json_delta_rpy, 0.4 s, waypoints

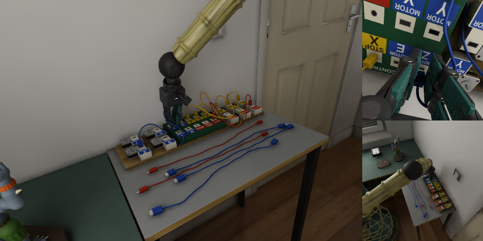R 849 27 792, 24 -2 -97, 9 100 0, 16. Base. Camera 182 390 1174, 76 -46 -46, -56 -82 -11

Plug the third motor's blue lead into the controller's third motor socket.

{"arm": {"position": {"x": 0.1, "y": 0.7, "z": -20.6}, "rotation": {"roll": -0.1, "pitch": 0.1, "yaw": 0.0}, "grip": 0.00}}
